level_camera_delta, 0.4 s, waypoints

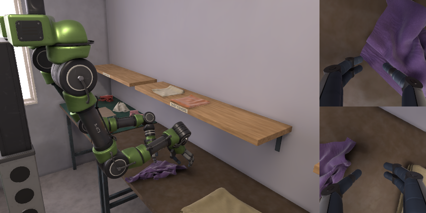R 130 704 1135, 41 89 22, 82 -24 -53, 50, tips 0 -34 145, 12 33 147, -12 32 146. L -27 777 1307, 17 98 9, 4 8 -100, 45, tips 0 31 146, 12 -30 147, -12 -30 146. Base. Camera 1607, 0 33 94, 100 0 0

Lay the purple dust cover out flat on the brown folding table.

R500500500500500500499t500500500i500500500m500500501 L506518497496554505501t500500500i500500500m500500500 B500500500
